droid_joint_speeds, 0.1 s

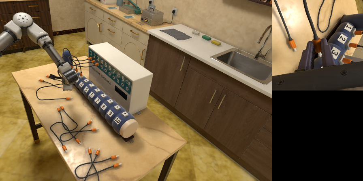R joints -34 114 116 120 -83 -100 -61, 669 32 935, 14 71 -69, 28 64 71, 14. Torso joints 670. Base. Camera 281 -960 1687, 58 56 -59, 75 -64 13

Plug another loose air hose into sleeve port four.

[0.06, 0.14, -0.03, -0.02, -0.06, -0.08, 1.57, 1.00, 0.000, 0.000, 0.000, 0.00]
